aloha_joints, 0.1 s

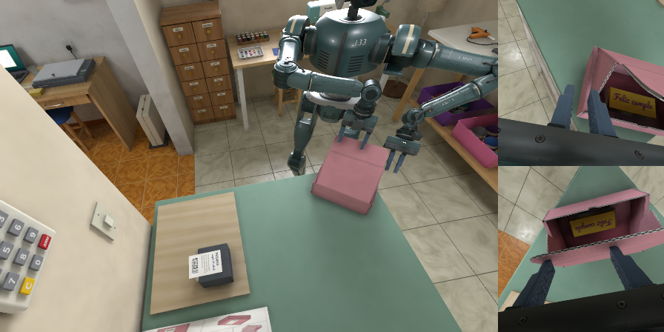R joints 91 -10 -92 86 -102 91 101, 391 139 1030, 23 -3 -97, 9 100 -1, 76. L joints 74 88 -112 137 5 -46 87, 395 313 950, 74 -5 -67, -4 -100 3, 20. Torso joints 465. Base. Camera 1130 107 1727, -54 -33 -78, -43 90 -8
[1.290, 1.531, -1.962, 2.392, 0.085, -0.807, 1.521, 0.18, 1.593, -0.175, -1.613, 1.497, -1.778, 1.581, 1.767, 0.69, 0.465, 0.000, 0.000, 0.000]

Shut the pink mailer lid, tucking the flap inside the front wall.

[1.390, 1.551, -1.868, 2.341, 0.579, -0.827, 1.186, 0.55, 1.592, -0.175, -1.613, 1.496, -1.778, 1.580, 1.766, 0.69, 0.464, 0.000, 0.000, 0.000]
